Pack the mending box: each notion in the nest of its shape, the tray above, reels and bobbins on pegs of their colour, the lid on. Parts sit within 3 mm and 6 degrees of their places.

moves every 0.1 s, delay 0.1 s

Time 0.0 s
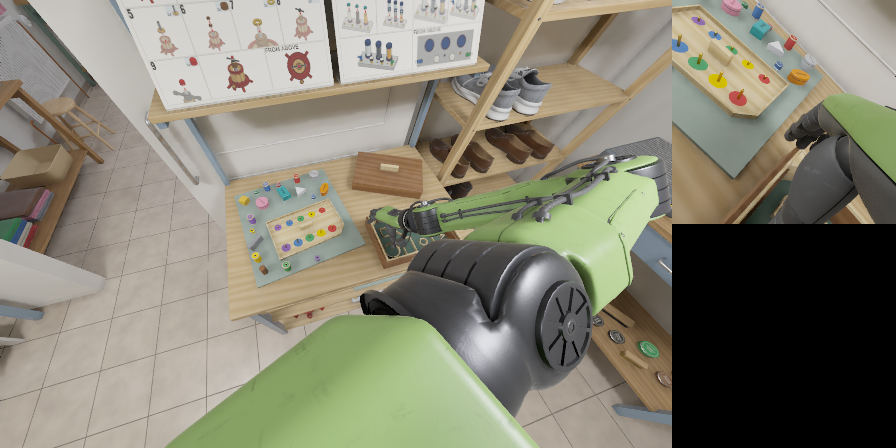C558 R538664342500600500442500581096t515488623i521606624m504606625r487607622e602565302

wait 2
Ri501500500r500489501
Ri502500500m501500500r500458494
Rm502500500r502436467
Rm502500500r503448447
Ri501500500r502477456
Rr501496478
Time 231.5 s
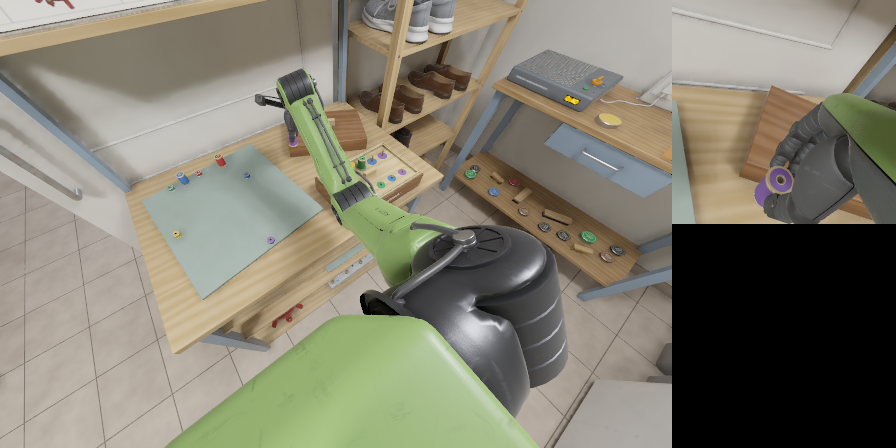C558 R465614402483599500499500600019t515528625i524564626m506561626r490542557e510602324

B500500423
B500500426
B500500432
B500500441
B500500451
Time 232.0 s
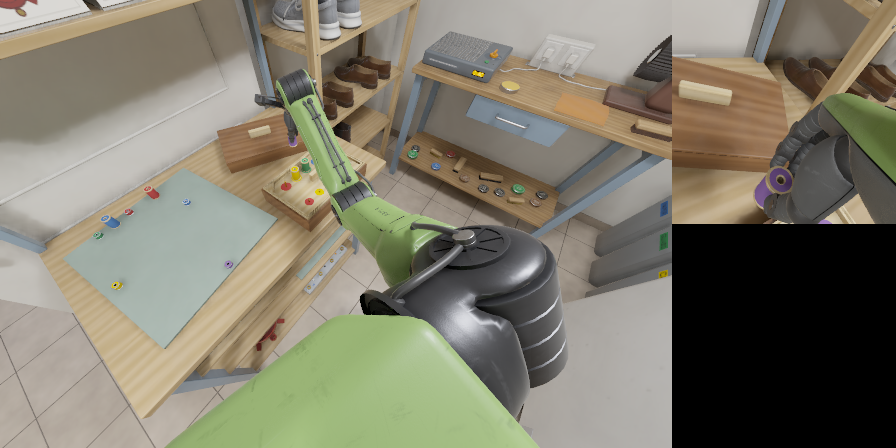C558 R465614402483599500499500600019t515528625i524563626m506561626r490542557e509603324

B500500463
R499500500 B500500478
B500500492
R498500499
hold
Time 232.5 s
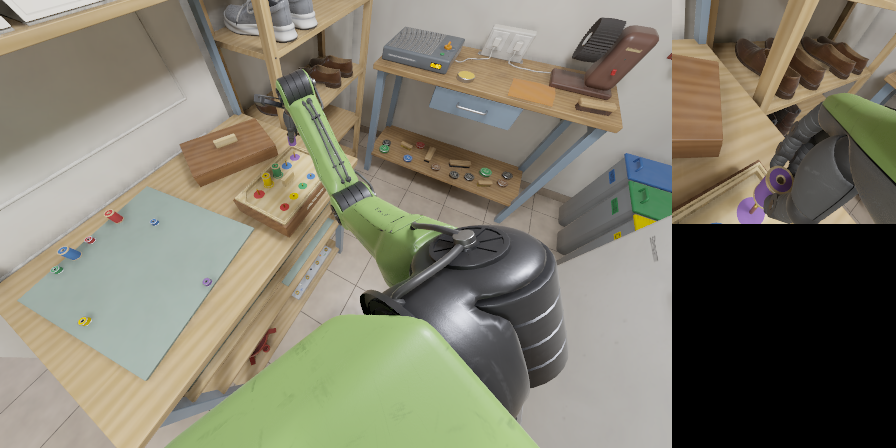C558 R465614402483598500499500600019t515528625i524563626m506561626r490542557e509602324

hold
hold
R500501500
R500508500500498498500
R500515501500496497500
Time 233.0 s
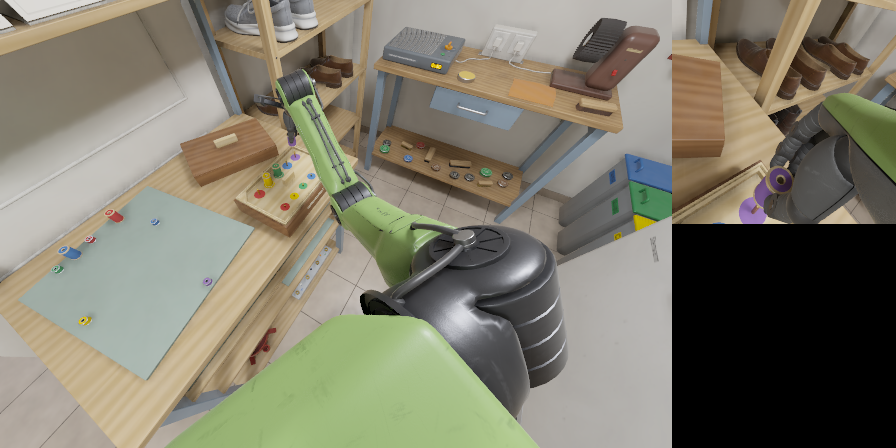C558 R465614402483598500499500600019t515528625i524563626m506561626r490542557e509603324

R500517501
R499514500500499499500
R500511500
R500509500
R500508500500500500500
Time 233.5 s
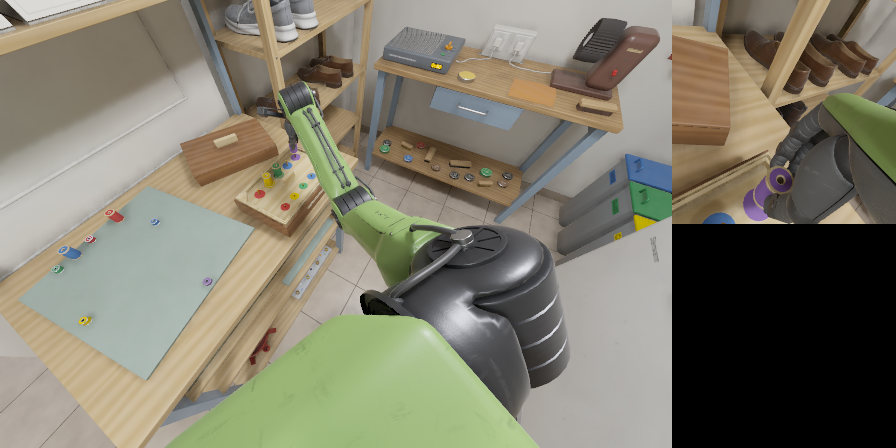C558 R465621402486599499495500600019t515528625i524563626m506561626r490542557e510605322

R500508500
R500508500
R500508500
R499508499
R500507499
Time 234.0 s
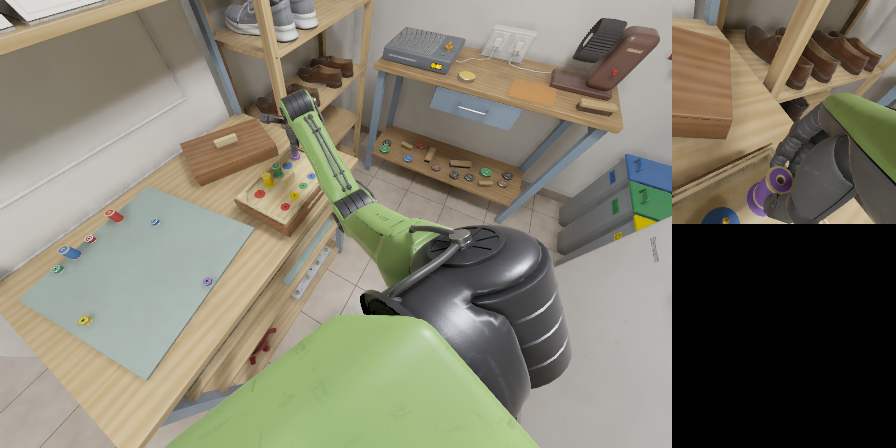C558 R465626402486599499495500600019t515528625i524563626m506561626r490542557e510606321

R500505500
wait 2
Rt501506498i500497499m500498499
Rt500502500i500499500m500499500
Rt500499500i500501500m500501500
Rt500498500i500502500m500502500
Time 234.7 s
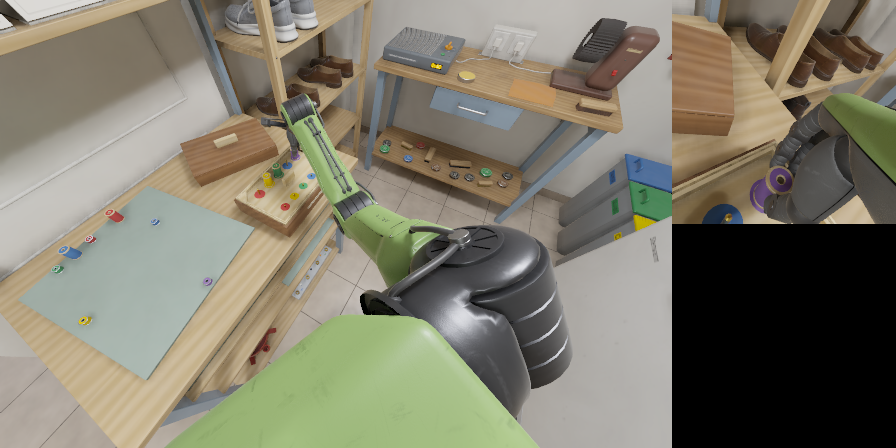C558 R465627403485599499495500600020t515527624i524563626m506561626r490542557e511607320

Rt500497500i500504500m500504500
Rt500496500i500505500m500505500
Rt500495500i500507500m500510500r500499504
Rt500497500r500499505
Rr500499506
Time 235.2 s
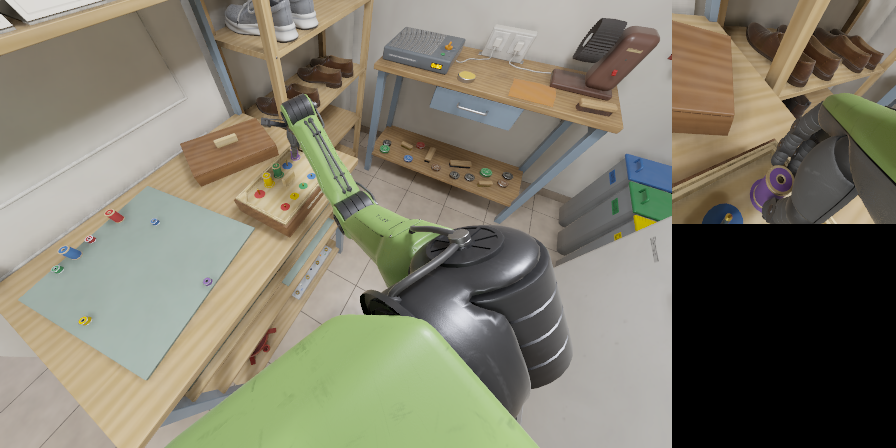C558 R465628402486599499495500600031t514523625i524569626m506567626r490542558e511607320

Rm500501500r500499505
R500498500
R500491500
R501483501i500499500
R509479507500501498500
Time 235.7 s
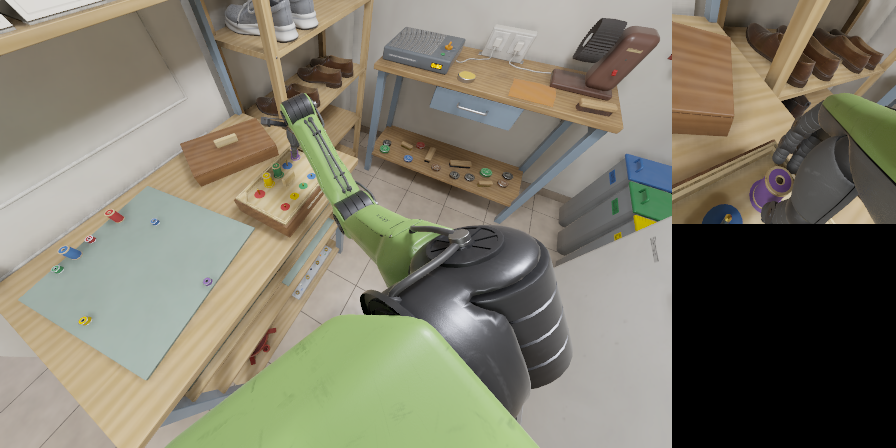C558 R465626402486599499495500600036t514521625i524573626m506572626r490541565e511606321

R519481516500502496500
R529488525500504495500
R537494532500504494500
R541499535500504493500
R542500536500504494500
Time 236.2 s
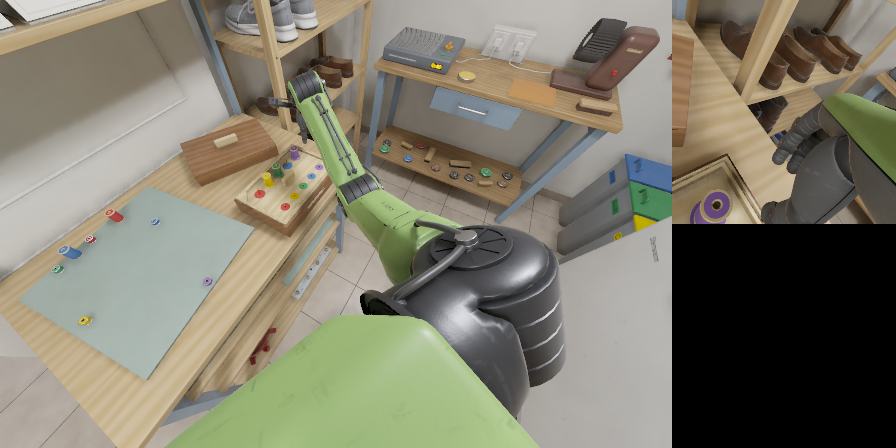C558 R476619412493600499500501600036t514521625i524572626m506572626r490541566e514599328

R540501534500504495500
R538501531500503496500
R534500526501502497500
R528499521502502498500
R517499512
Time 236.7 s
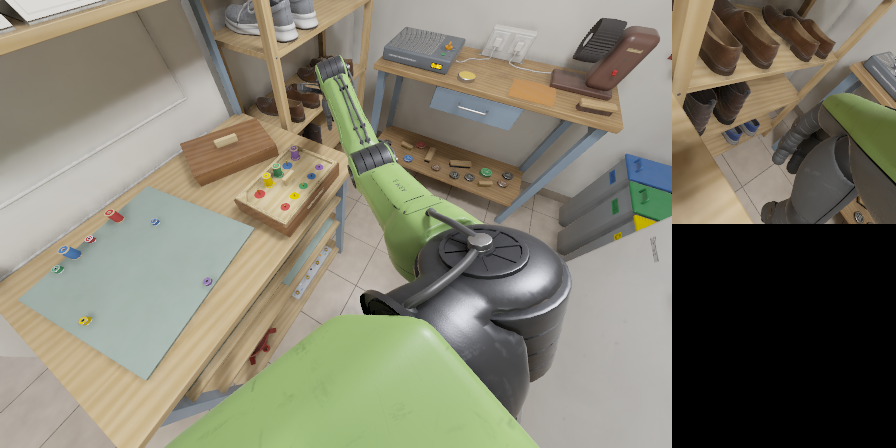C558 R498619430501600499506501600036t514521625i524572626m506572626r490541566e520584337

hold
hold
hold
hold
B500500504
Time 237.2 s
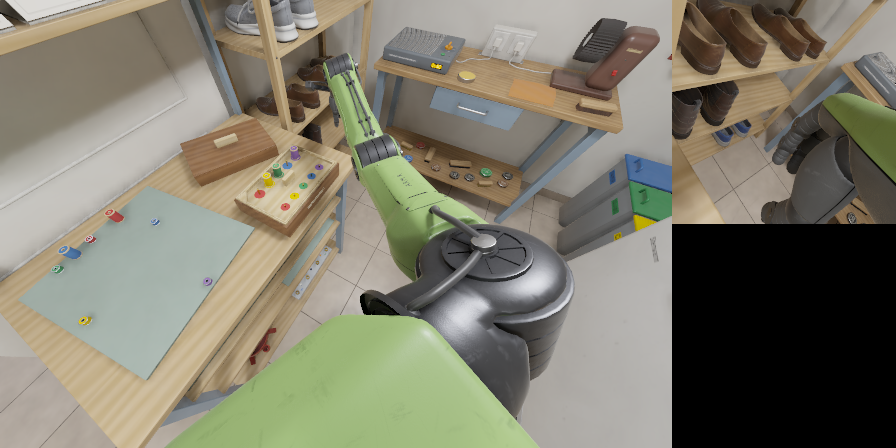C558 R501619432502600500507500600036t514521625i524572626m506572626r490541566e520583338

B500500512
B500500523
R498499500 B500500533
B500500542
R498500499 B500500550
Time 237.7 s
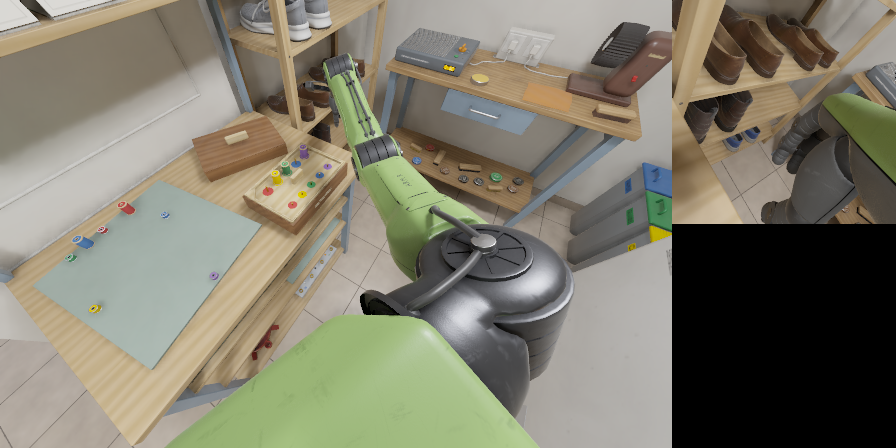C558 R501619432502600500507500600036t514521625i524572626m506572626r490541566e520583338

B500500557
B500500564
R499499500500500500500 B500500570
B500500575
B500500579
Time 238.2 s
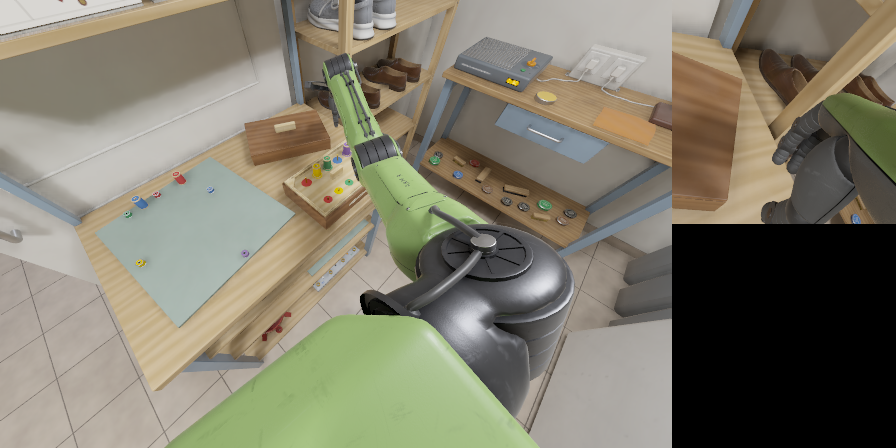C558 R500619432501600500507500600036t514521625i524572626m506572626r490541566e520583338

R499500499 B500500583
B500500584
B500500585
B500500585
B500500584
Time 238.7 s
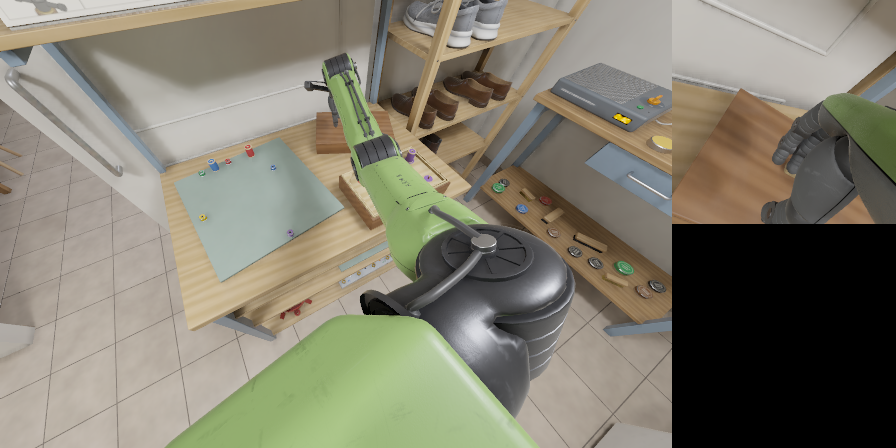C558 R500619432501600500507500600036t514521625i524572626m506572626r490541566e520583338

B500500582
B500500577
B500500573
B500500567
R501500500 B500500561
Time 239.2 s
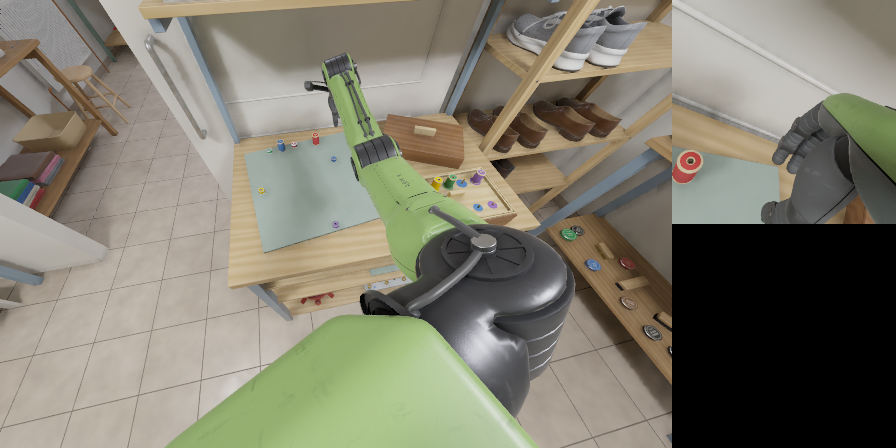C558 R500619432501600500507500600036t514521625i524572626m506572626r490541566e520583338

B500500553
B500500545
R501499500 B500500536
B500500527
B500500518
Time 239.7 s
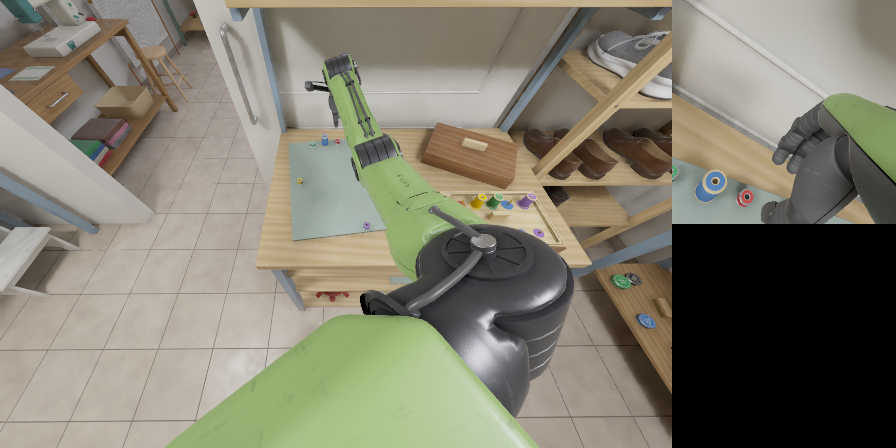C558 R500619432502600500507500600036t514521625i524572626m506572626r490541566e520583338

R501500501 B500500509
hold
hold
hold
hold
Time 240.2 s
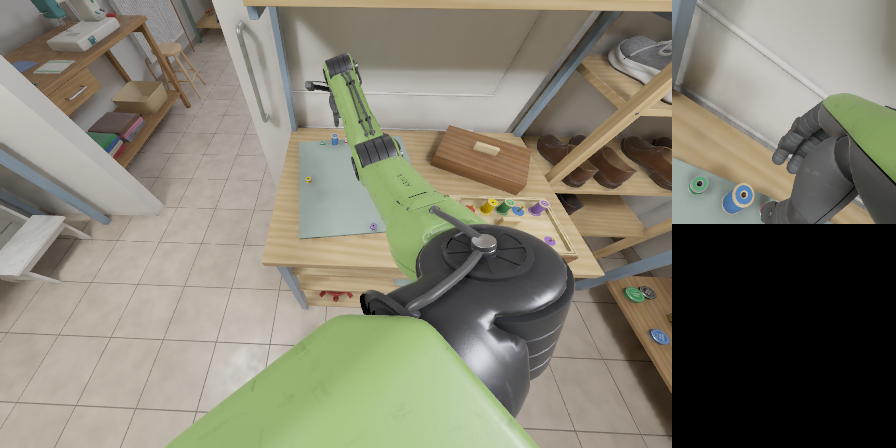C558 R501619432502600500507500600036t514521625i524572626m506572626r490541566e520583338

R496506502500499500500t501499500i500502500m500502500
R494514504500498500500t501496500i500505500m500505500
R495524504500497500500
R497530502
R499530501500499501500
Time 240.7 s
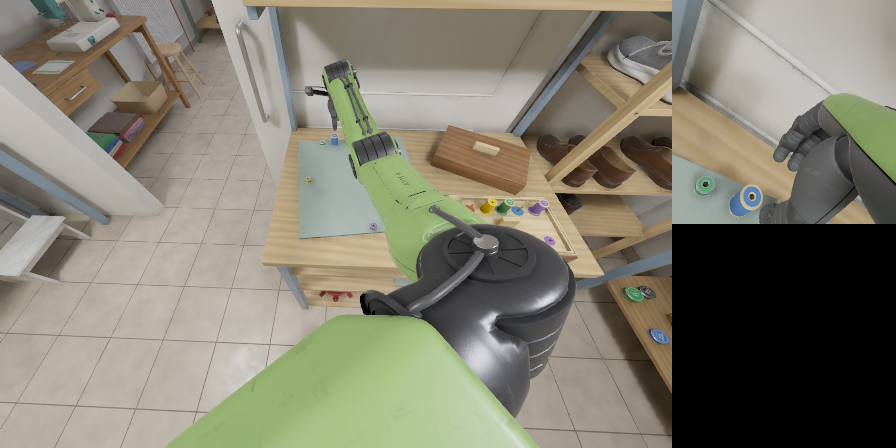C558 R499624433501600500504500600042t515518625i524576626m506576626r490541566e519582338

R499526500t500499500
R499520500
R500515499
R500511500
R500508500500500500500
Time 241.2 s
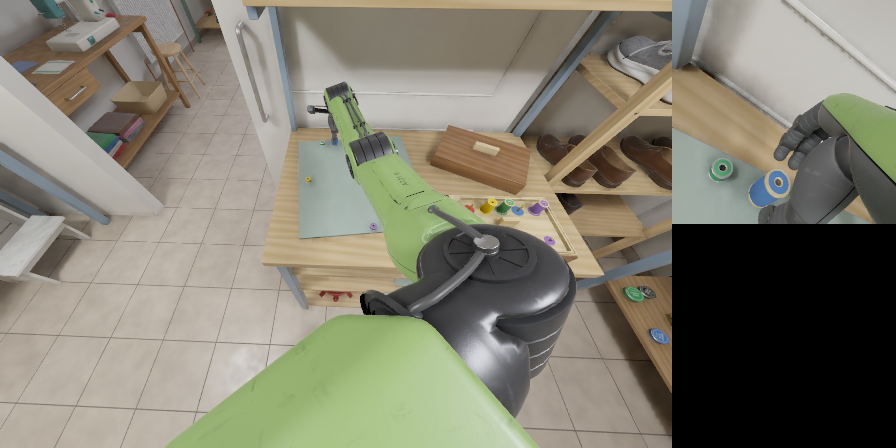C558 R499637433500600500503500600045t515517625i524577626m506577626r490541566e517582338

R499503500
R499501500500500500500
hold
hold
hold
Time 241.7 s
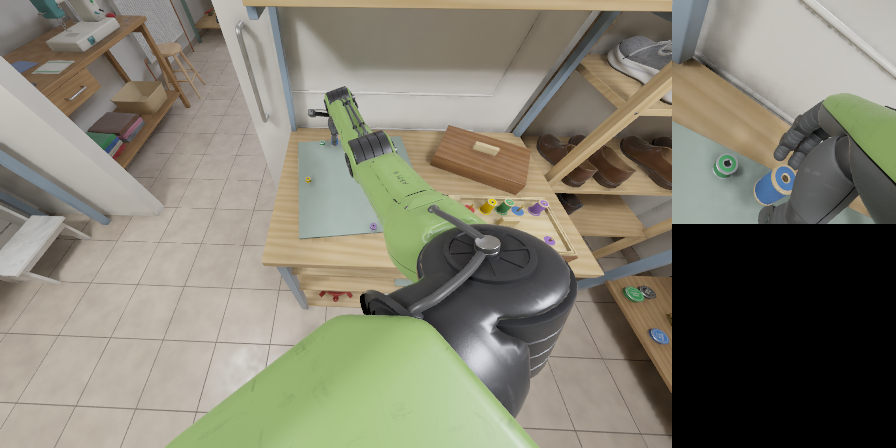C558 R498639433500600500503500600045t515517625i524577626m506577626r490541566e517581338

R501500500
Rt500506500i500494500m500494500
hold
Ri500494500m500494500
Rt500505500i500494500m500494500
Rt500505500i500494500m500494500
Rt500505500i500494500m500494500
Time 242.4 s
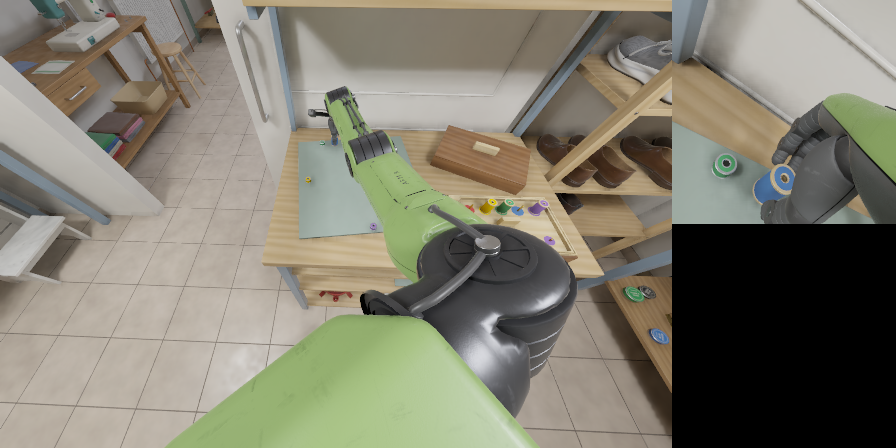C558 R499639433500600500503500600032t515523625i524569626m506570626r490541566e517581338

Rt500505500i500494500m501494500
Rt500505500i500494500m501494500
Rt500501499i500498499m500497499
Rt500506498i499497499
Rt500510497i499497498m499497497r500500497
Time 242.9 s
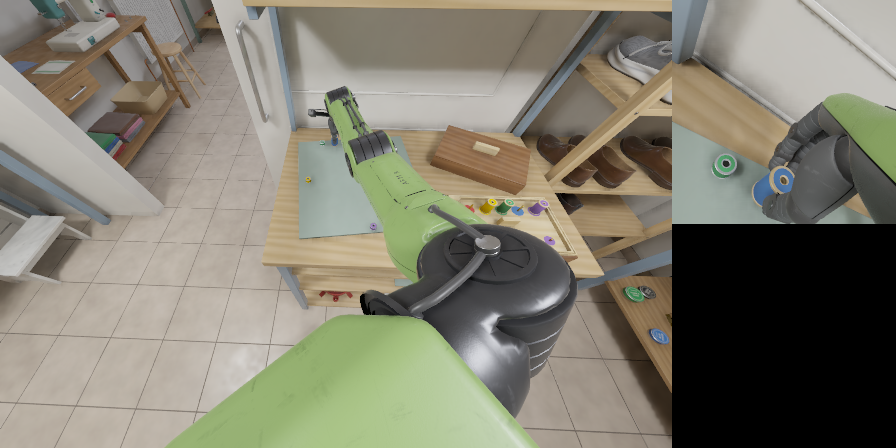C558 R499639434500600500503500600021t515526625i524562626m507563626r490541566e517581338

Ri499497499m500497498
Ri499496499r500500497
Rt501508498m500496499r500500497
hold
Rr500500497
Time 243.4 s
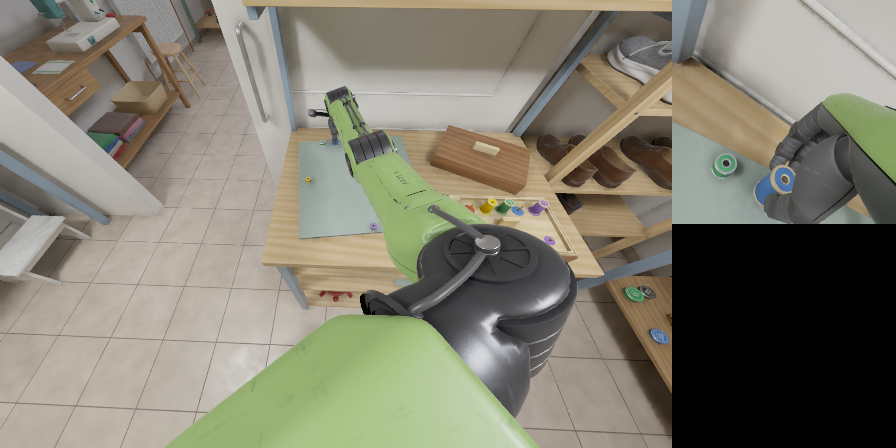C558 R499639433500600500503500600020t515528624i524563626m506563625r490541562e517581338

hold
hold
Rr500501498
R499499500
R498499500
hold
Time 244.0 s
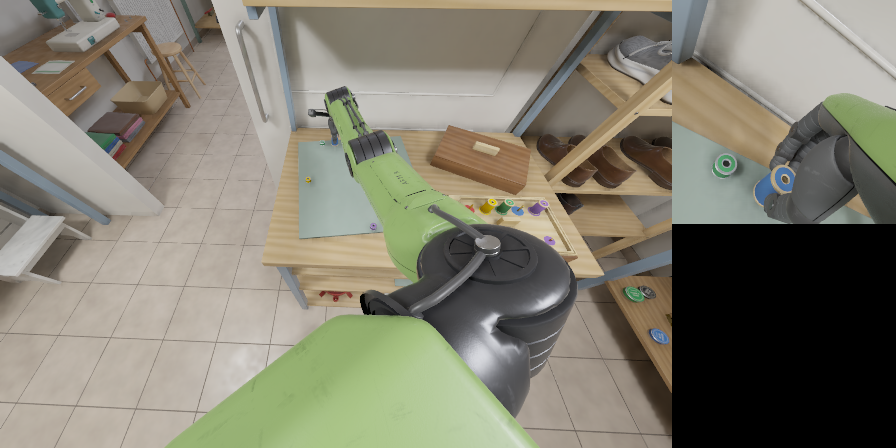C558 R499639433500600500503500600020t515528624i524563626m506563625r490541558e517581338

hold
hold
R500492500
R499483499500500499500
R495476496500498498500
R489474491500497497500
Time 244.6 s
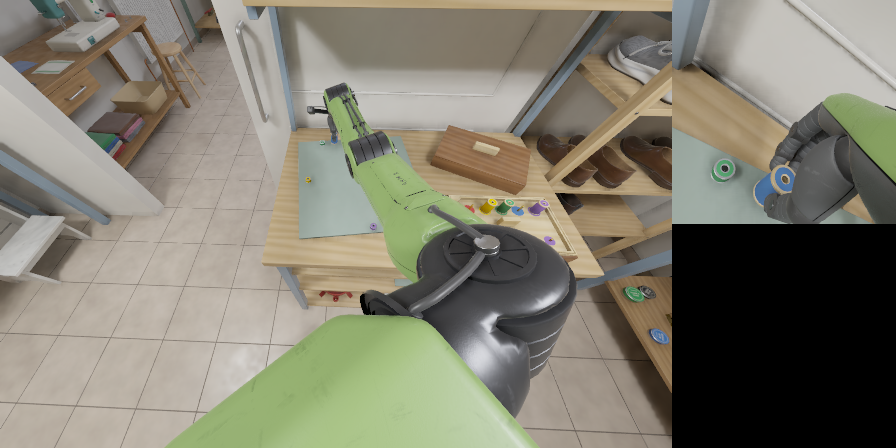C558 R498636433500600500503500600020t515528624i524563626m506563625r490542557e517582338

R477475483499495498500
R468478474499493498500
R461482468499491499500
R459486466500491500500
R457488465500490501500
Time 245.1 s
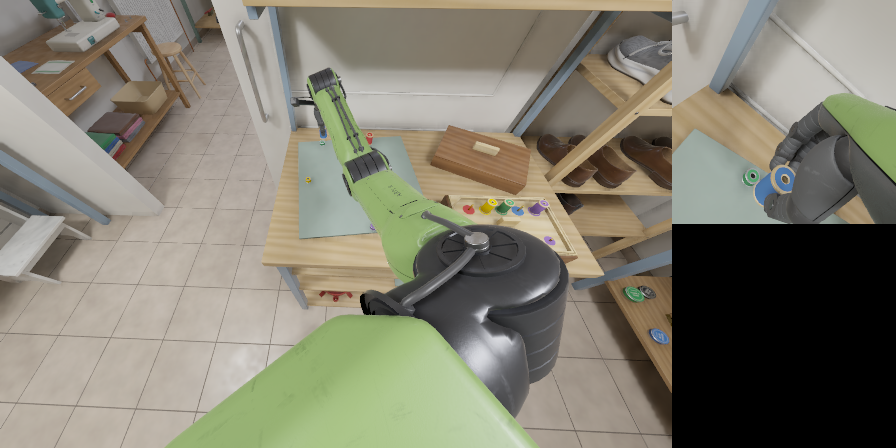C558 R486624423504600500493500600020t515528624i524563626m506563625r490542557e515591333

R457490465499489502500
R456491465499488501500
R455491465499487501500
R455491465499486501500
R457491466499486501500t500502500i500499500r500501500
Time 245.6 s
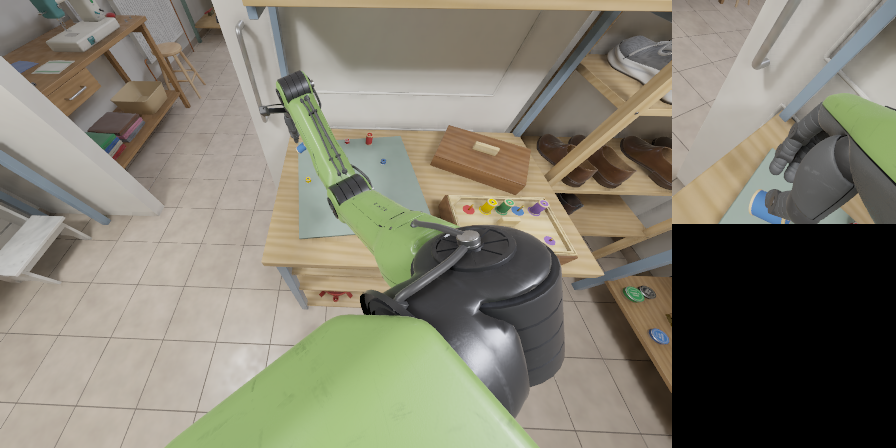C558 R464618405502600500472500596011t516534623i523559625m506560624r490542557e506599325

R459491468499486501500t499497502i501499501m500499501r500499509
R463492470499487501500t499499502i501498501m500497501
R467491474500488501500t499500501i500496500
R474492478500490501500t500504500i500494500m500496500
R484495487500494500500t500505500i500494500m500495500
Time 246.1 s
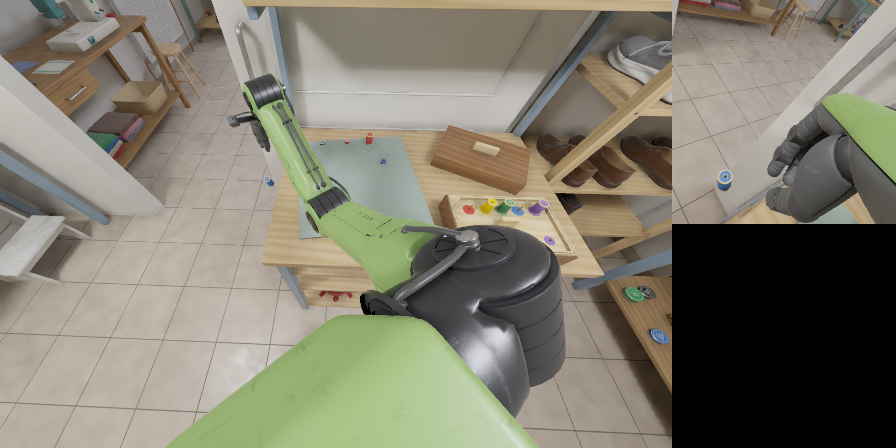C558 R444614390500600500450500587008t515534624i524557626m506557625r490540566e495601318

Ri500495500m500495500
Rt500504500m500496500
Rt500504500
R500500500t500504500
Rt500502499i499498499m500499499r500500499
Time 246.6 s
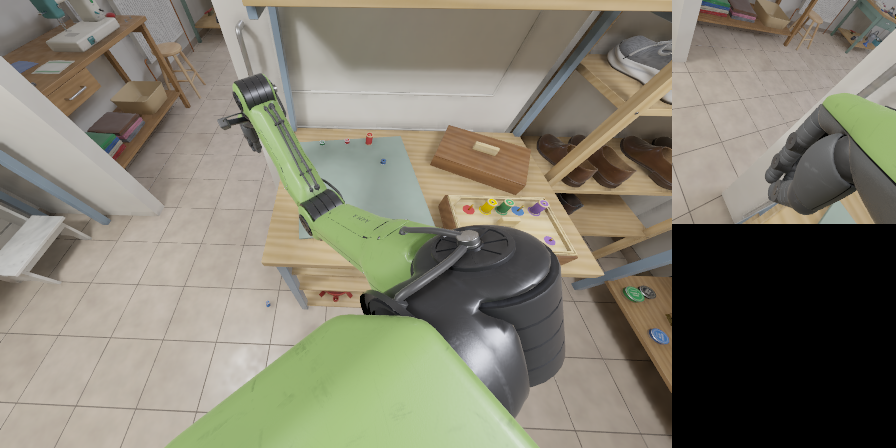C558 R440613386500600500446500584000t515540624i524551626m506551625r490541566e492601317

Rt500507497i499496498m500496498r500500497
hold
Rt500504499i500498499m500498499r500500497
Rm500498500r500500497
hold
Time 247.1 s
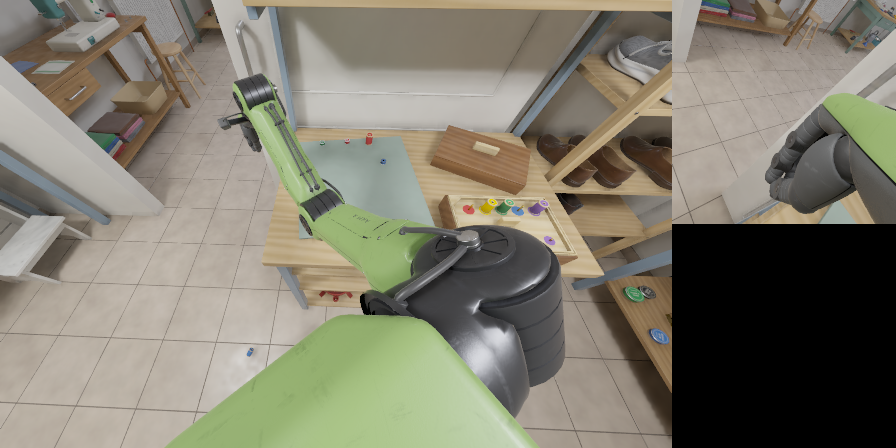C558 R440613387500600500446500584000t515541624i524550625m506550625r490541563e492601317

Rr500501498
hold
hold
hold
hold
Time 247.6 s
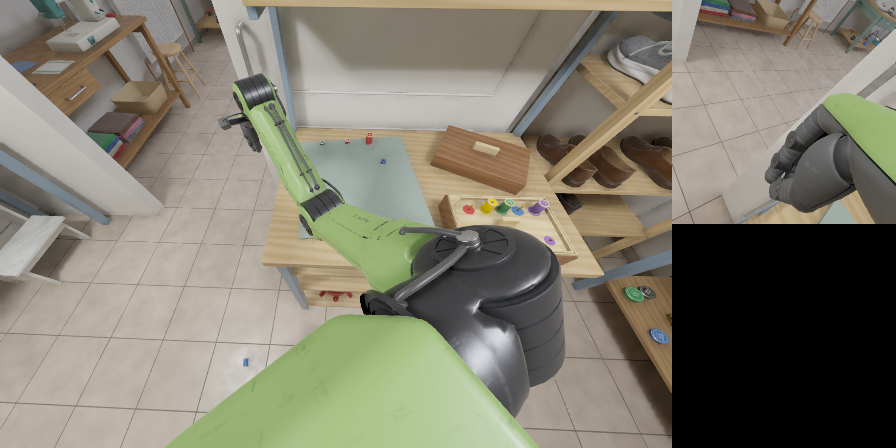C558 R440613387500600500446500584000t515541624i524550625m506550625r490542560e492601317

hold
Rt500502499i499501500m500498499
Rt500492502i501512503m499494493
Rt500475504i500530505m498488476r500499502
Rt499465502i495543501m498490461r500499504
Rt501461499i493537498m500499461r500499505
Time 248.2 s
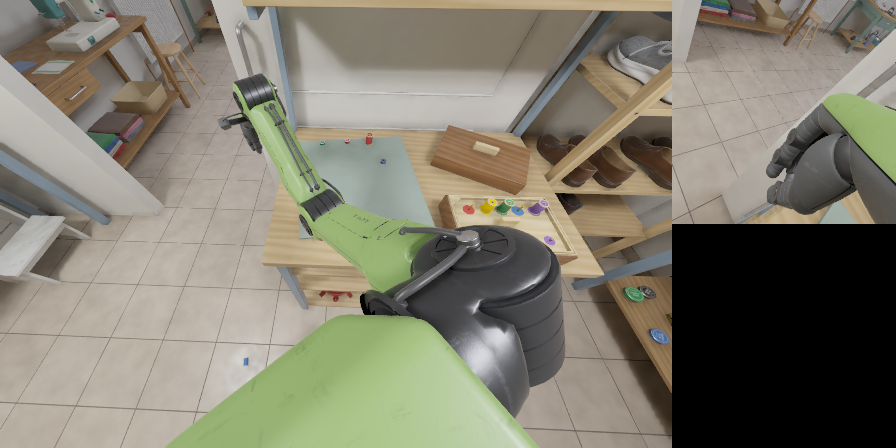C558 R440613387500600500446500584005t515533626i525563628m505543616r490541561e493601317

Rt500469496i494524496
Rt501480496i495517495m502503490
Rt500490497m501502496
Rm501502497
hold
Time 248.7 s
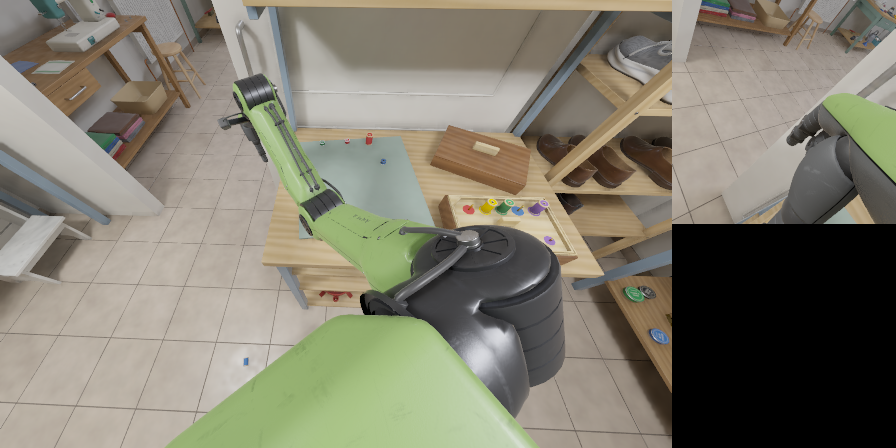C558 R440613387500600500446500584068t515489623i516604624m506542577r490540566e492601317

hold
hold
B500500504
B500500509
B500500516
B500500522
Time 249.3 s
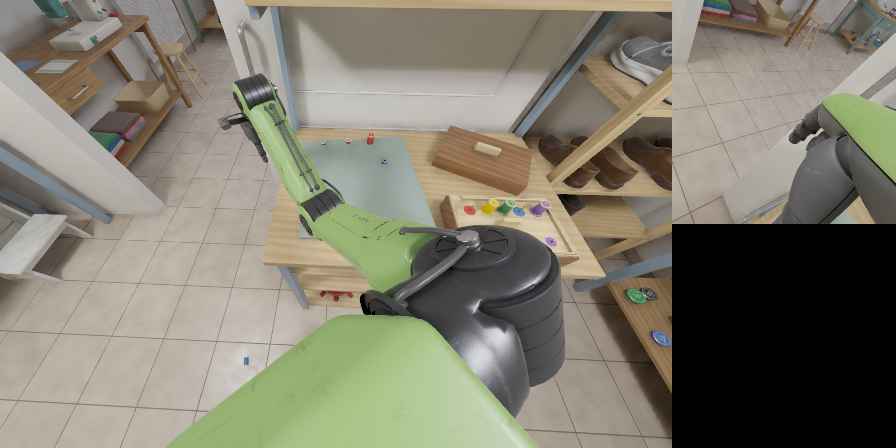C558 R440613387500600500446500584072t515488623i515605624m506544575r490540566e492601317

R499500499 B500500528
B500500533
B500500539
R499500500 B500500544
B500500549
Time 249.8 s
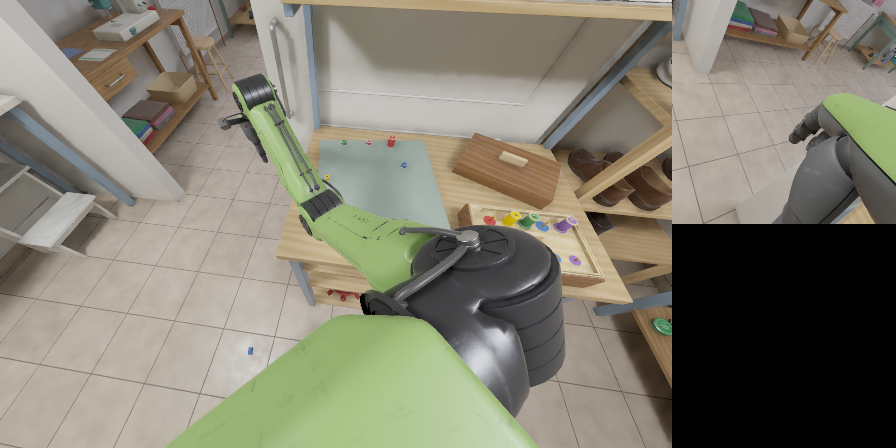C558 R440613386500600500446500584072t515488623i515605624m506544575r490540566e492601317

B500500554
B500500559
B500500564
R499499499500499500500 B500500568
B500500572
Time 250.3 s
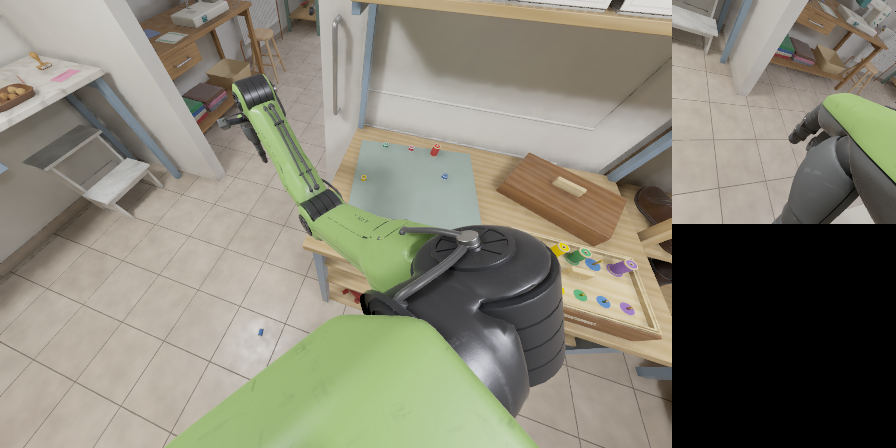C558 R440613386500600500446500584072t515488623i515605624m506544575r490540566e492601317

B500500574
B500500577
R500500500 B500500581
B500500584
B500500585
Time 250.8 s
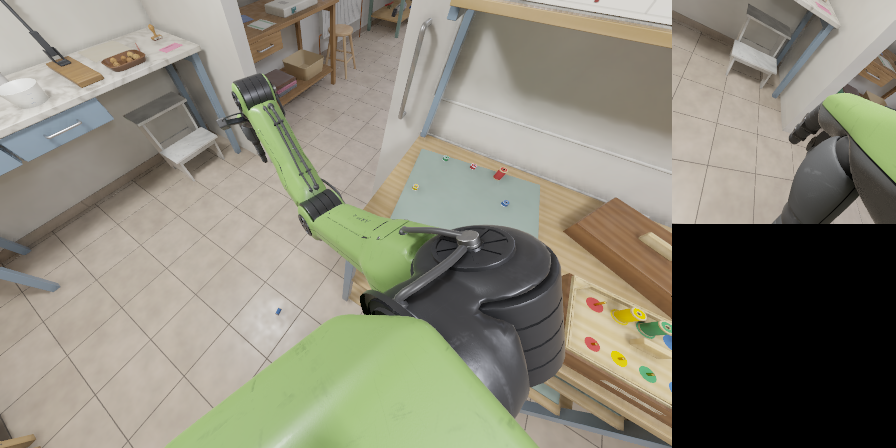C558 R440613386500600500445500584072t515488623i515605624m506544575r490540566e492601317

B500500587
B500500588
B500500589
B500500589
B500500590
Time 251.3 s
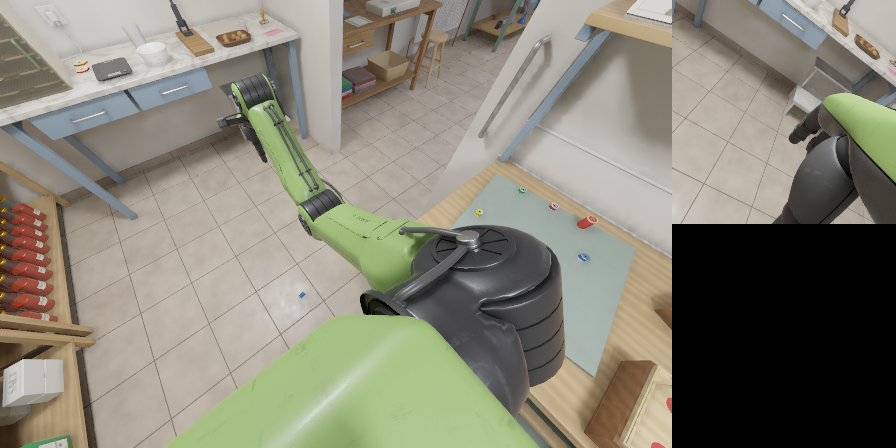C558 R440613386500600500445500584072t515488623i515605624m506544575r490540566e492601317

B500500589
B500500588
B500500587
B500500586
B500500584
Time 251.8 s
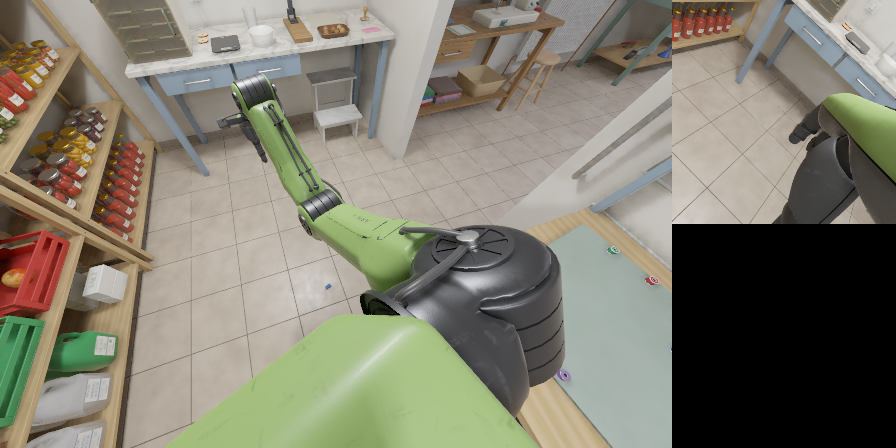C558 R440613386500600500445500584072t515488623i515605624m506544575r490540566e492601317

B500500581
B500500578
B500500575
B500500572
B500500568
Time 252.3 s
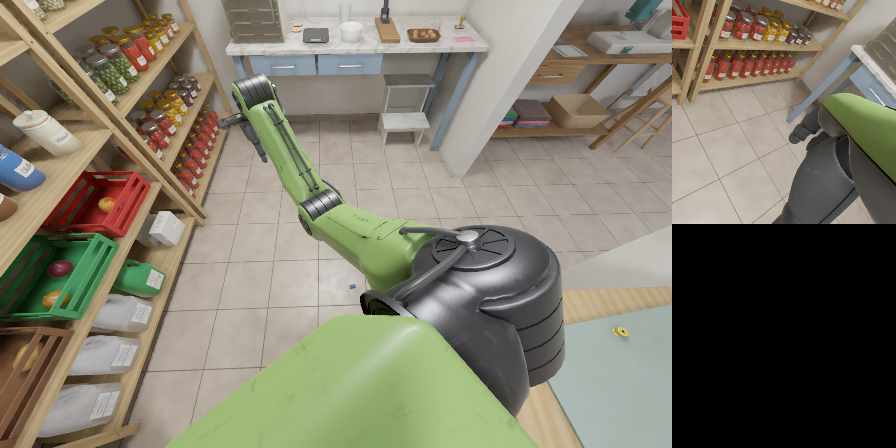C558 R440613386500600500445500584072t515488623i515605624m506544575r490540566e492601317

B500500563
B500500559
B500500554
B500500549
R501500500500500500500 B500500544
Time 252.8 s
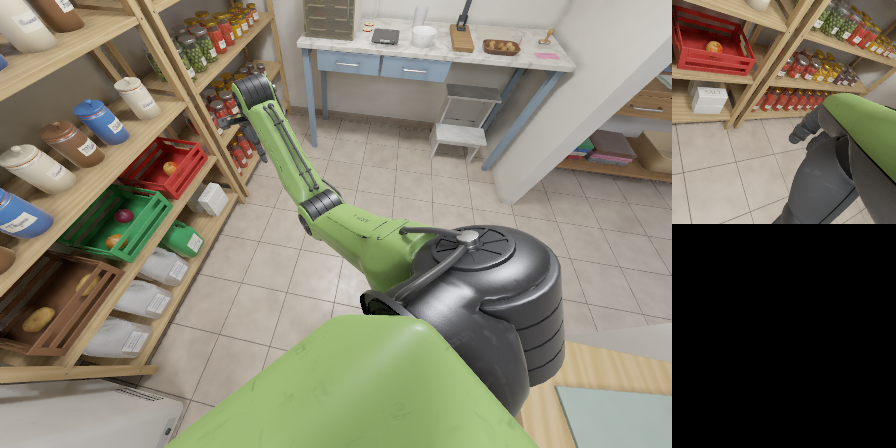C558 R440613386500600500445500584072t515488623i515605624m506544575r490540566e492601317

B500500538
B500500533
B500500527
B500500521
B500500515
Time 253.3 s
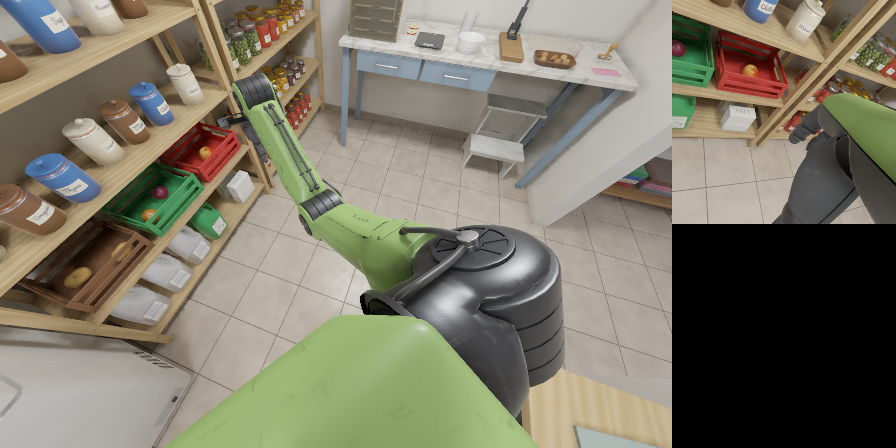C558 R440613386501600500445500584072t515488623i515605624m506544575r490540566e492601317

R501500500 B500500510
hold
hold
hold
hold
hold
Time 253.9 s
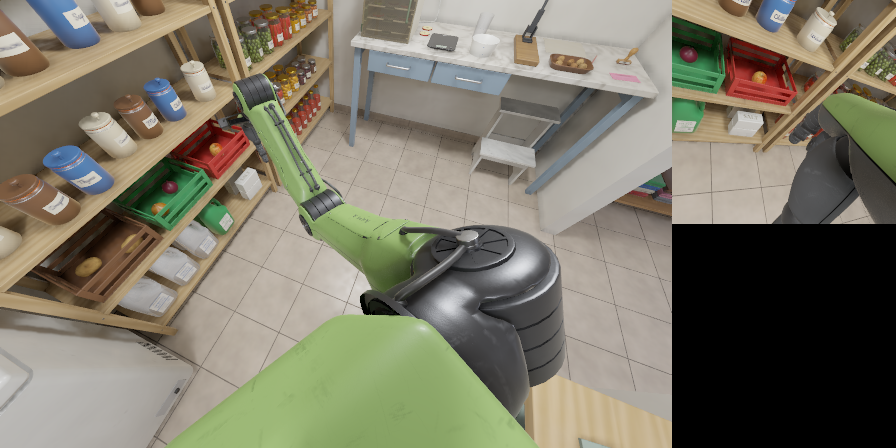C558 R440613386501600500445500584072t515488623i515605624m506544575r490540566e492601317

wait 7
R499501500
R499503500e500503500
R500507500e500507500
R500511500e500512500
R500515500e500515500
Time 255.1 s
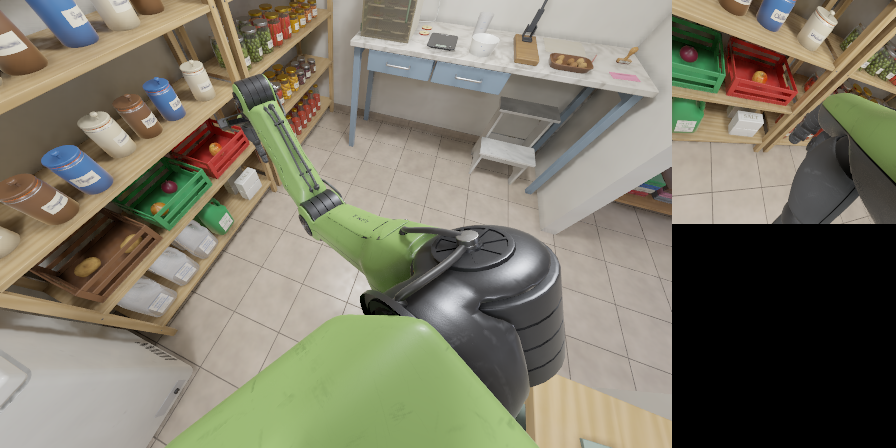C558 R440613386500600500445500584072t515488623i515605624m506544575r490540566e492601317

R500519500e500519500
R500522500e500522499
R500526500e501524499
R500526500e501524499
R500525500e501524499
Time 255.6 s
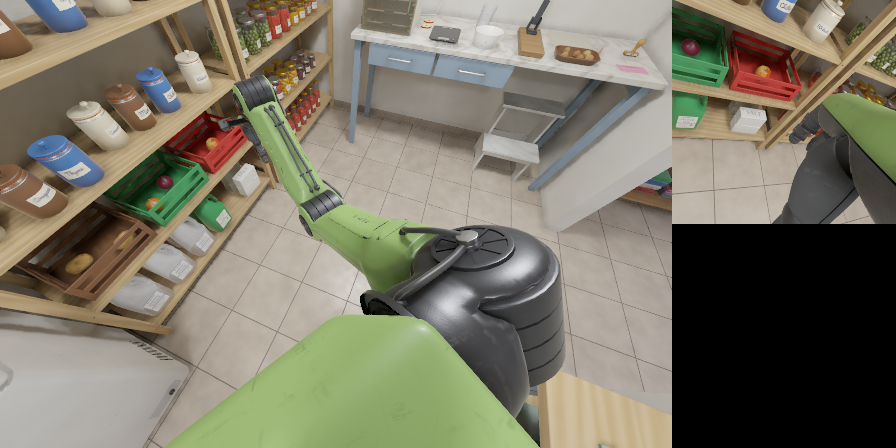C558 R440614386500600500445500584072t515488623i515605624m506544575r490540566e493601317

R500522499e500523500
R500521499e500522500
R500521500e500521500
R500522500e500521500
R500521500e500521500
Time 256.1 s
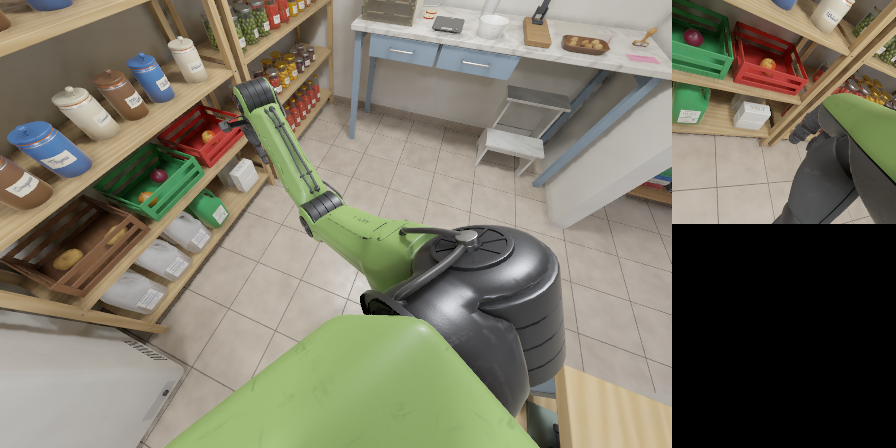C558 R440614386500600500445500584072t515488623i515605624m506544575r490540566e493602316

R500520500e500521500
R500521500e500521500
R500521500e500521500
R500521500e500521500
R500520500e500521500
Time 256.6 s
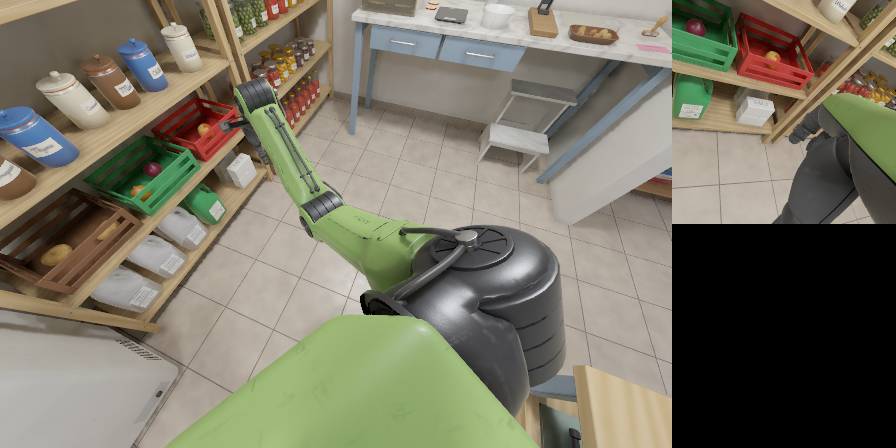C558 R440615386500600500445500584072t515488623i515605624m506544575r490540566e493602316

R500522500e500522500
R500521500e500522500
R500522500e500522500
R500522500e500522500
R500523500e500522500
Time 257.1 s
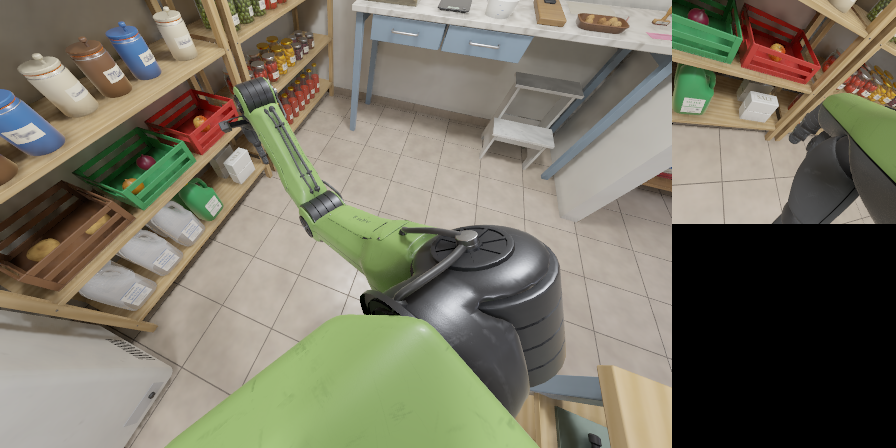C558 R440614386500600500445500584072t515488623i515605624m506544575r490540566e493602316

R500521500e500521500
R500520500e500521500
R500520500e500521500
R500522500e500522500
R500522500e500522500
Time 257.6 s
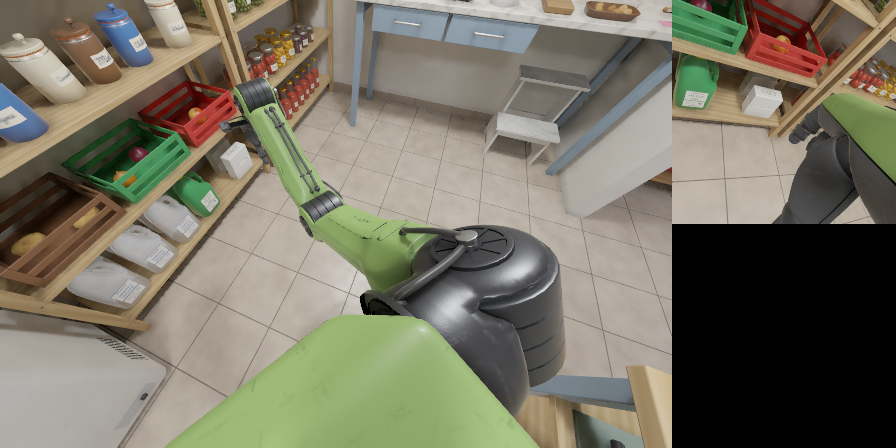C558 R440614386500600500445500584072t515488623i515605624m506544575r490540566e493602316

R500521500e500522500
R500522500e500522500
R500522500e500522500
R500521499e500522500
R500518500e499520501
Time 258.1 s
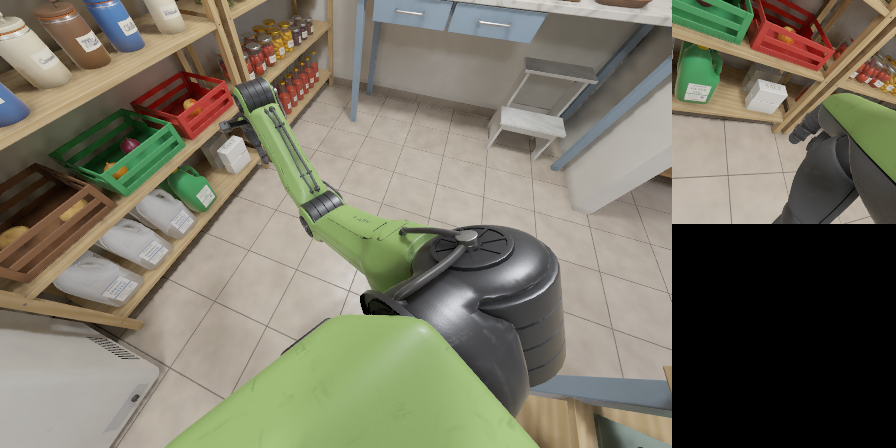C558 R440614386500600500445500584072t515488623i515605624m506544575r490540566e493602316

R500514500e499518502
R500510500e499513501
R500505500
R500502500
hold
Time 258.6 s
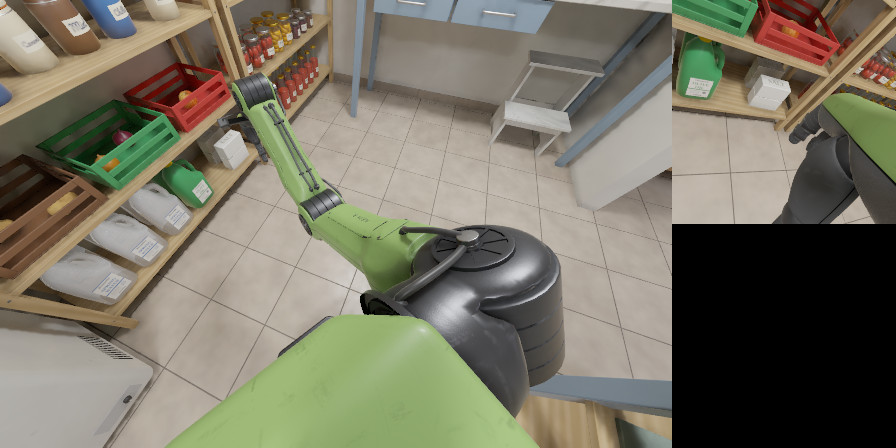C558 R440612386500600500445500584072t515488623i515605624m506544575r490540566e492601317

hold
hold
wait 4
R500502500e500503500
R500506500e500507500
R500511500e500511500
